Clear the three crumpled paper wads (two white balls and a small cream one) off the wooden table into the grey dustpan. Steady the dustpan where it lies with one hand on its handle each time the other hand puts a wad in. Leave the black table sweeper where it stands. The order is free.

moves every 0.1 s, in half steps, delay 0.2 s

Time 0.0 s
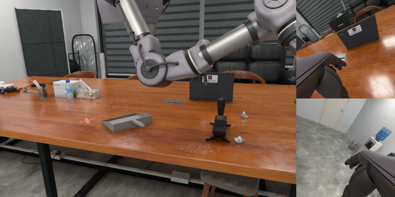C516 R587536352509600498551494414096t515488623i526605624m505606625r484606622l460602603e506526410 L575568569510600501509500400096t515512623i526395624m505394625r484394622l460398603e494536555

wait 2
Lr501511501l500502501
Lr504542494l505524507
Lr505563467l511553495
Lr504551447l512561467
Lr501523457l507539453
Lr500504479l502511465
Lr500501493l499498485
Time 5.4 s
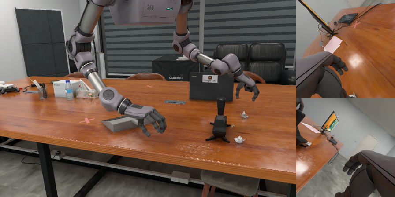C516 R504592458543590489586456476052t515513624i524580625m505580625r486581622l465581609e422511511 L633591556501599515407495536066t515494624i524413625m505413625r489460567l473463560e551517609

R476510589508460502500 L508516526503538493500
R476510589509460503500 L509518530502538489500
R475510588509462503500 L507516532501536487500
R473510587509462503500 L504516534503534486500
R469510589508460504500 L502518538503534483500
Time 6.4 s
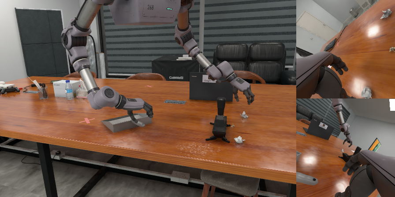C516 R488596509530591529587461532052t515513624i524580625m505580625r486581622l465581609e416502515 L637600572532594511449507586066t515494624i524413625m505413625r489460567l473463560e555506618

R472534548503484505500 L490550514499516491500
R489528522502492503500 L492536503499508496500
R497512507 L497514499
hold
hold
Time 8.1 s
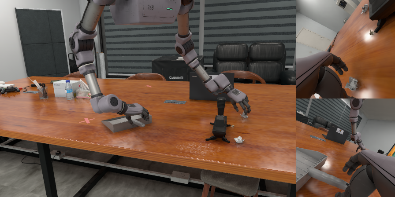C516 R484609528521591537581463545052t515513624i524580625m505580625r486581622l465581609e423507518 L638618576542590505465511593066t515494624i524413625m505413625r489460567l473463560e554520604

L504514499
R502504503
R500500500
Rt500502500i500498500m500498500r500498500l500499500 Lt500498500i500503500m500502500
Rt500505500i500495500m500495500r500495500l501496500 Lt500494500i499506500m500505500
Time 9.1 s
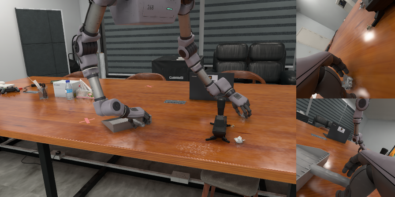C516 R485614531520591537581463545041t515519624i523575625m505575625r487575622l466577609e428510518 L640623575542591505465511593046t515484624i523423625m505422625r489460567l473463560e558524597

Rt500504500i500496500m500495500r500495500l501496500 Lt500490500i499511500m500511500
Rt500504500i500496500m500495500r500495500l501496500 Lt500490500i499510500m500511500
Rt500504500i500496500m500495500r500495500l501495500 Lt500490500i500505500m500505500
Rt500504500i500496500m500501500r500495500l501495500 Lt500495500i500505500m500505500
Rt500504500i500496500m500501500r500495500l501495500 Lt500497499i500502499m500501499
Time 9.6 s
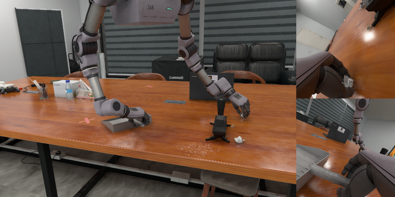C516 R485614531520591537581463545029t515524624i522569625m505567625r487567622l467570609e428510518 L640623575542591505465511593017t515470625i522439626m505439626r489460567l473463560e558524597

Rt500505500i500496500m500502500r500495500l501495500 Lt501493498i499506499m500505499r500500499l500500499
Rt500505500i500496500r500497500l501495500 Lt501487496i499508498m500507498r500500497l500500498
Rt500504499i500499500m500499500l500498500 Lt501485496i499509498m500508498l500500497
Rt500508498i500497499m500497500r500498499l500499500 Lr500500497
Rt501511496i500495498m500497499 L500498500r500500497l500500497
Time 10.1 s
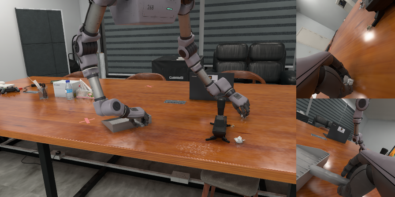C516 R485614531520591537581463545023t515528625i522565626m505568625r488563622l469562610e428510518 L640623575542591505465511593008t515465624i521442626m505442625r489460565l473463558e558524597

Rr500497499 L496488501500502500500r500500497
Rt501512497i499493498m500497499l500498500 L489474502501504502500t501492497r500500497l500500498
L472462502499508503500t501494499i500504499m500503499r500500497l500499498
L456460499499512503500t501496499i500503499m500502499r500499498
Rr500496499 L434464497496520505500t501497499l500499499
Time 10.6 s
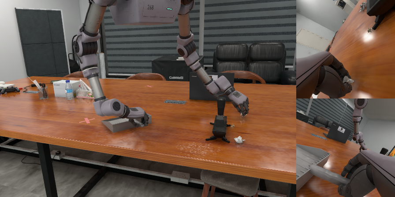C516 R485614531520591537581464545020t515530624i522565625m505565625r488563622l469561610e428510518 L638619575542591505466510594005t515464624i521443625m505444625r489460560l473463555e557522600

L425470493496524508500r500499501l500499501
L425478493496524508500t500497499r500500502l500500502
L433484495496522508500m500501500r500500503
L460492498t500495499m500502499l500500502
Lt501494499r500500501
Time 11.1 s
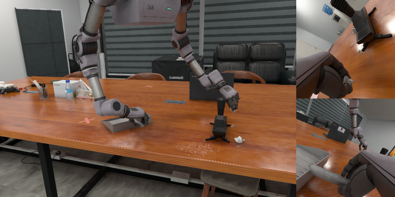C516 R485614531520591537581464545020t515530624i522564625m505564625r488563622l469560609e428510518 L621611574537593496483511598007t515466624i521443625m505443625r488459560l473462555e549512614

R500500500 Ll500499500
Lt501495499l500500499
hold
Lt500496499m500502500l500501501
Lt500497499i500502500m500501500r500501501
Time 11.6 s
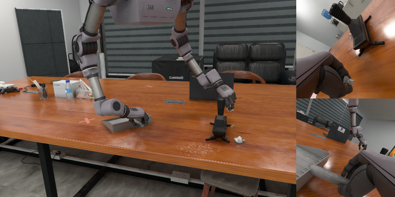C516 R485614531520591537581464545020t515530624i522564625m505564625r488563622l469560609e428510518 L617611574535593494486512598007t515465625i521443625m505443625r488459562l473461555e548510616

R499500503 L500500500500502500500
Lr500501502l500500501
L500500500l500500501
R500500500
Ll500500501
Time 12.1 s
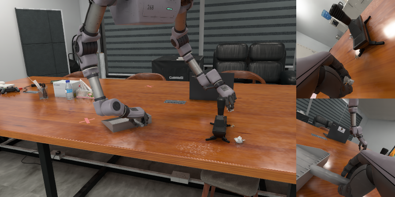C516 R485614531520591537581464545020t515530624i522564625m505564625r488563622l469560609e428510518 L617611574535593493487512598008t515466625i521443626m505443626r489460563l473462557e548510616

L482500498499504503500r500500501
L453500496497514507500
L423502495496522508500
L402500492494528512500
L391498490492532513500
L392496492493532515500
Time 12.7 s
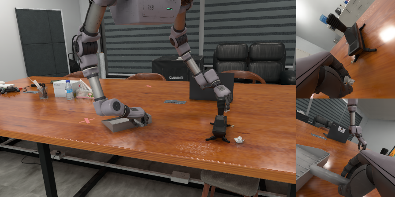C516 R485614531520591537581464545020t515530624i522564625m505564625r488563622l469560609e428510518 L608611573531594489495513599008t515466625i521443626m505443626r489460564l473462558e546508617

L391496493493532515500
L392494492493532515500
L388492492493534515500
L389490494492534513500
L387490495490534514500
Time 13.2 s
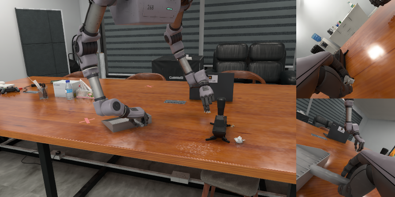C516 R485614531520591537581464545020t515530624i522564625m505564625r488563622l469560609e428510518 L579610570516596477521519596008t515466625i521443626m505443626r489460565l473462558e538504620

L392490495490534514500
L392488495492534513500
L392486495492534513500
L389486494492534513500
L392488495491534511500
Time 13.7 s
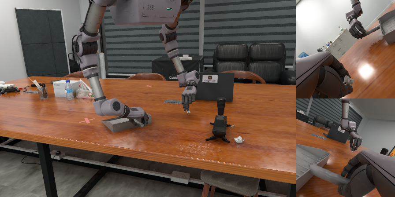C516 R485614531520591537581464545020t515530624i522564625m505564625r488562622l469560609e428510518 L550607569497595469545529584008t515466625i521443626m505443626r489460565l473462558e530502621

L392488495490534510500
L390488496490534510500
L390490496490534510500
L389492494490534510500
L388494492490534507500
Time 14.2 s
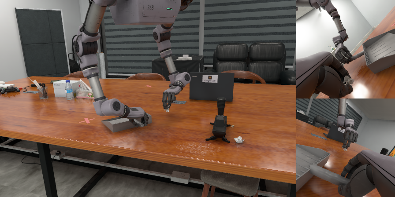C516 R485614531520591537581464545020t515530624i522564625m505564625r488562622l469560609e428510518 L521604568479591465565540565008t515466625i521443626m505443626r489460565l473462558e520501618

L387498491490534507500
L391504490491534504500
Rt502511497m500499500r500495498 L390510488490534500500
L389518484491534494500
L390526478492532491500
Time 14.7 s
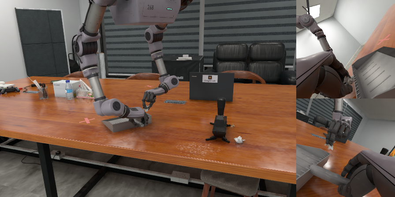C516 R485614531520591537581464545020t515530624i522564625m505564625r488562622l469560609e428510518 L491603566464587465579548539008t515466625i521443626m505443626r489460565l473462558e507502612

L396532470491530484500
L409534463490526478500
L426538463490520475500
L445544465490514475500
L467546474494510480500
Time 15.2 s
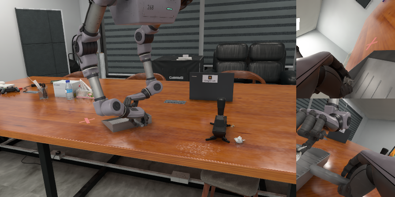C516 R485614531520591537581464545020t516529624i522564625m505564625r488562622l469560609e428510518 L464609560465588468591540512008t515466625i521443626m505443626r489460565l473462558e493503598

L485542486498506489500
L497530495
hold
hold
hold
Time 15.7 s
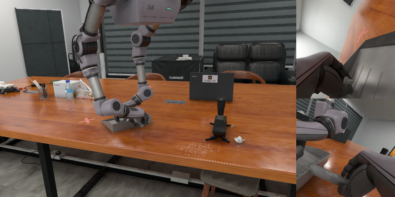C516 R485614531520591537581464545020t516529624i522564625m505564625r488562622l469560609e428510518 L456620555475590465596528503008t515466625i521443626m505443626r489460565l473462558e489507590

Lt500499500i500500499m500499500l500500501
Lt500506500i501492500m500492500r500500501
Lt500514500i502484500m500484500
Lt500515500i502483500m500483500r500500501l500500501
Lr500500501
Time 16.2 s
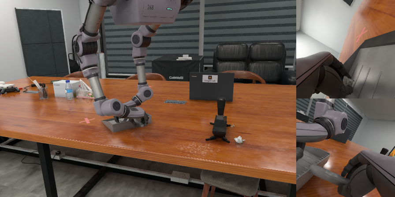C516 R485614531520591537581464545020t516529624i522564625m505564625r488562622l469560609e428510518 L456620555475590465596528503015t515469625i522439626m505438626r489460565l473462559e490507589

hold
hold
hold
hold
hold
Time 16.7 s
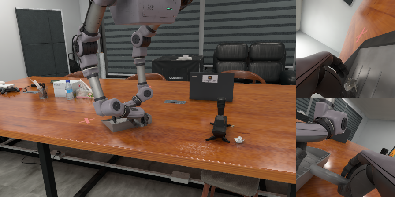C516 R485614531520591537581464545020t516529624i522564625m505564625r488562622l469560609e428510518 L456620555475590466596528503043t515482625i523424626m505424626r489460566l473462560e490507589

hold
hold
L502490503t500502500i500498500m500499500
L507472507t500505500i500495500m500495500
L522454511500500507500
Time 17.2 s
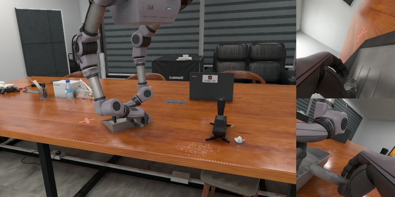C516 R485614531520591537581464545020t516529624i522564625m505564625r488562622l469560609e428510518 L456620555475590465596528503043t515482625i523424626m505424626r489460566l473462560e490507589

L541438513501500516500
L564436512503502522500t501500500i500500499m500500499
Rt500511497r500497499 L585438507504502524500t500503500i500497500m500498500
L600448497504502519500t500507500i501494500m500494500
L603456484504502512500i501493500
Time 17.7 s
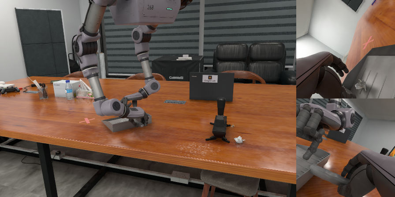C516 R485614531520591537581464545020t516529624i522564625m505564625r488562622l469560609e428510518 L466606557464588468592538503052t515487625i523420625m505419625r489460566l473462560e490501597

L606464473505502507500
L601470464503500501500
L601474457501498497500
L600476451501498494500
L597480447503496493500
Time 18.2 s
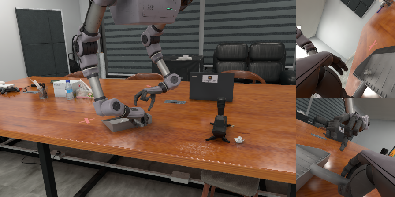C516 R485614531520591537581464545020t515529624i522564625m505564625r488562622l469560609e428510518 L492596552458586471589544504066t515493625i524412625m505413626r489460566l473462560e503506605

L597482443502494492500
L594484442502494492500
L593486441500492490500
L593488441500492490500
L590488440500490490500
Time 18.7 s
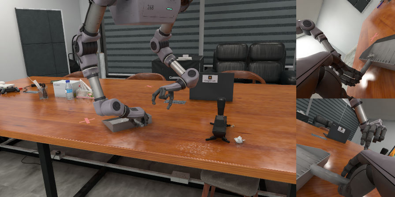C516 R485614531520591537581464545020t515530624i522564625m505564625r488562622l469560609e428510518 L517591537465589471592538508066t515494625i524412625m505413626r489460566l473462560e517515603

L591488437502490492500
L591488437502488492500
L591488437502488489500
L588490441502488489500
L589490443502486489500
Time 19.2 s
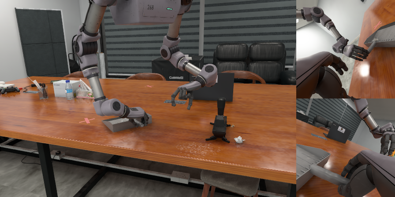C516 R485614531520591537581464545020t515529624i522564625m505564625r488562622l469560609e428510518 L541588521475592469594531517066t515494625i524412625m505413626r489460566l473462560e531525596

L593490441500484490500
L595494444502484489500
L596498449502484489500
L599504456504482488500
L601510464505478489500
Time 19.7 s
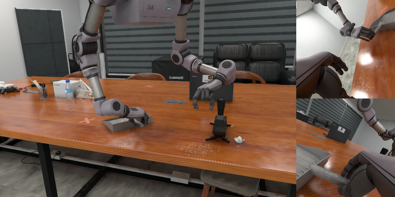C516 R485614531520591537582464545020t515530624i522564625m505564625r488562622l469560609e428510518 L566586505488594469593522530066t515494625i524412625m505413626r489460566l473462560e547532585

L601522474508476490500
L598534483509474492500
L590550496510472493500
L579566509510470493500
L561574514510474493500
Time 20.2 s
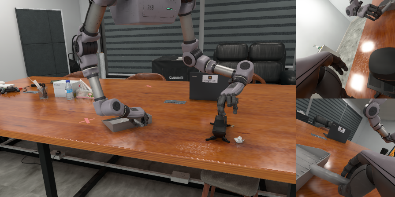C516 R485614531520591537581464545020t515530624i522564625m505564625r488562622l469560609e428510518 L592591498501596473586512549066t515494625i524412625m505413626r489460566l473462560e562533576

L538572513508482494500
L520556508505488497500
L506530505
hold
hold
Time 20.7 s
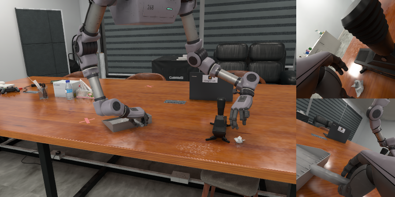C516 R485614531520591537582464545020t515530624i522564625m505564625r488562622l469560609e428510518 L605607500508598481576506564066t515494625i524412625m505413626r489460566l473462560e567533571

hold
L499524496
L499548491
L498556487
L499554488
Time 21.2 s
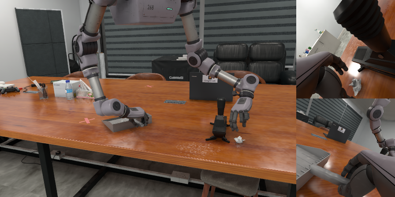C516 R485614531520591537581464545020t515530624i522564625m505564625r488562622l469560609e428510518 L604611500509598481576506564066t515494625i524412625m505413626r489460566l473462560e567534570

L500544493
L498534494
L499520496
hold
L500500500
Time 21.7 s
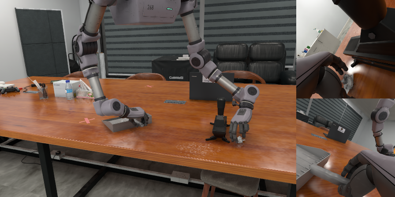C516 R485614531520591537582464545020t515530624i522564625m505564625r488562622l469560609e428510518 L604623498509598481576506564066t515494625i524412625m505413626r489460566l473462560e569535561

Li500502500m500502499
Lt500497500i499506500m500505500
Lt500493500i499509500m500508500
Lt500490499i499510500m500510500
Rt501510498m500498499 Lt500490500i499511500m500511500
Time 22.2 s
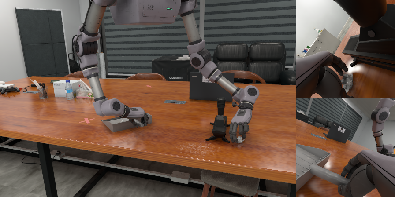C516 R485614531520591537582464545020t515530624i522564625m505564625r488562622l469560609e428510518 L604623498509598481576506564061t515492625i524416625m505416625r489460566l473462560e569535560

Lt500490500i499511500m500511500
Lt500490500i499511500m500511500
Lt500490500i499511500m500511500
Lt500489500i499511500m500511500
Lt500489500i499505500m500506500
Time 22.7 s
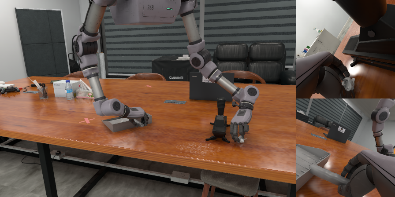C516 R485614531520591537581464545020t515529624i522564625m505564625r488562622l469560609e428510518 L604623498509598481576506564029t515477625i522433625m505433626r489460566l473462560e569535560

Lt501494499m500502499
Lt501493498i500505499m500505498r500500499l500500499
Lt501489497i499509498m500508497r500500497l500500497
Lt501487496i499510497m500509497
L500498500r500500497
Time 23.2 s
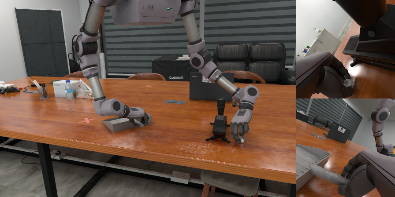C516 R485614531520591537582464545020t515529624i522564625m505564625r488562622l469560609e428510518 L604623498509598481576506564015t515470625i522440626m505440625r489460566l473462559e569535560

L501486502r500500497l500500498
L501472502l500500498
L500460500500504500500r500500497l500500498
L497452499501508502500r500499497l500500498
L496444498503512501500l500499498
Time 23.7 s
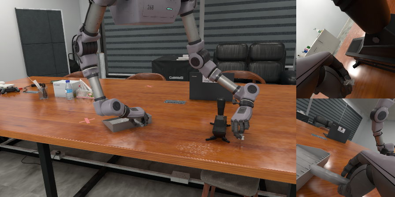C516 R485614531520591537582464545020t515529625i522564625m505564625r488562622l469560609e428510518 L604619498509598481576506564006t515465623i521445624m505444624r489460561l473462555e569535562

L492448498503514501500r500499497l500499498
L494466499r500499498l500499498
L498488501501504502500l500499498
L500498500r500499499
Lr500499499l500499499
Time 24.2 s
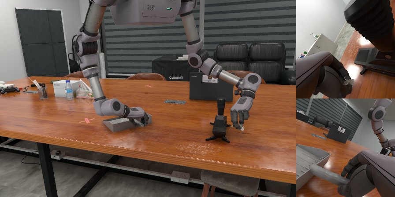C516 R485614531520591537581464545020t515529625i522564625m505564625r488562622l469560609e428510518 L603608497507598482582505557006t515465623i521445624m505444624r488458557l472461552e568534567

hold
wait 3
L480480499504508502500
L458460500509518506500
L432454503512524506500
L412458510515524507500
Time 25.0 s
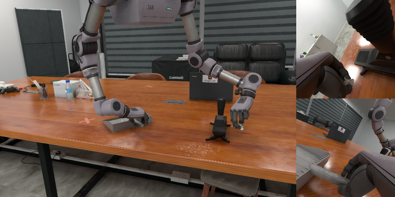C516 R485614531520591537582464545020t515529625i522564625m505564625r488562622l469560609e428510518 L602606497506598483583505555005t515465623i521445624m505444624r488457556l472460551e568534567

L399468519513520508500
L396478528513514508500
L395490538511510509500i500504499
L395496546511508509500
L402502548511508509500t501492498
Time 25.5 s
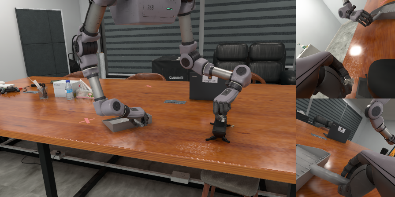C516 R485614531520591537581464545020t516529625i522564625m505564625r488562622l469560609e428510518 L579597501499600493592504540005t515465623i521445624m505444624r488457556l472460551e556536570

L404504551510506508500
L403504557508504509500m500505499
L407504562508504509500
L409504563510504508500t501491498
L411506564511504509500i500505499m500505498
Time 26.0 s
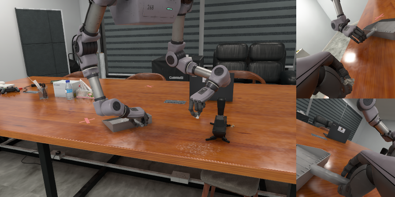C516 R485614531520591537582464545020t516529625i522564625m505564625r488562622l469560609e428510518 L553597515492600502593507535005t515465623i521445625m505444624r488457556l472460551e537533580

L412506566511504509500
L413506567510504508500t501490497
L413506567510502508500t501492498
L416506565510502508500t501494499i500503499m500504499
L413506567511502509500t501496499m500503499r500500502l500501501
